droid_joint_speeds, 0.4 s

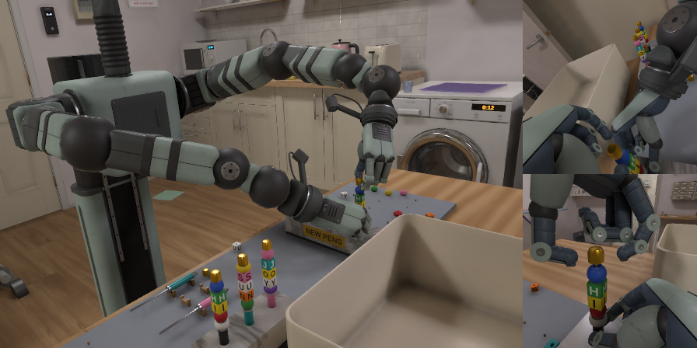R joints 91 10 70 60 15 -4 -18, 663 93 67, -6 74 -67, 100 8 0, 3, tips 12 27 105, 14 48 106, 5 37 56, -8 35 50. L joints 110 12 41 41 11 -57 -54, 664 95 142, -20 -17 -96, -67 74 1, 19, tips 14 -16 91, 17 -60 91, 5 -37 61, -8 -34 54. Torso joints 642. Base. Camera 1002 -510 410, -66 68 -32, 74 67 -8

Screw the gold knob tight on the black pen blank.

[0.00, 0.00, 0.00, 0.00, 0.00, 0.00, 0.00, 1.00, 0.000, 0.000, 0.000, 0.000, 0.000, 0.000, 0.000, 0.000, 0.000, 0.000, 0.000, 0.000, 0.03, 0.03, 0.01, 0.08, 0.03, 0.08, 0.03, 0.79, 0.000, -0.008, 0.000, -0.004, 0.002, 0.001, 0.000, 0.000, 0.000, 0.000, 0.000, 0.003, 0.000, 0.000, 0.000, 0.000]
